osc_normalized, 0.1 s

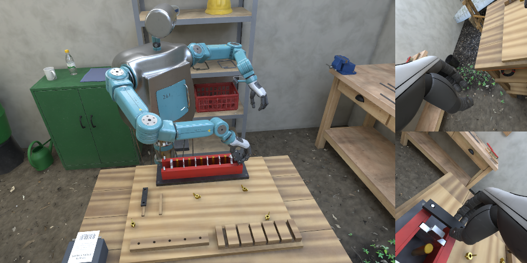R 531 14 961, -1 1 -100, 66 75 1, 16, tips 16 30 124, 22 61 126, 5 61 125. L 421 331 1056, 0 0 -100, -100 0 0, 23, tips 15 -28 124, 22 -66 125, 5 -66 125. Base. Camera 1002 -763 1716, -57 60 -56, 74 67 -3

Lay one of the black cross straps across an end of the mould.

[-0.001, 0.000, -0.013, 0.004, 0.008, 0.000, 0.96, 0.000, 0.000, 0.000, 0.000, 0.000, 0.000, 0.000, 0.000, 0.000, 0.000, 0.000, 0.000, 0.000, 0.000, 0.000, 0.51, 0.000, 0.000, 0.000, 0.000, 0.000, 0.000, 0.000, 0.000, 0.000, 0.000, 0.000, 0.000]
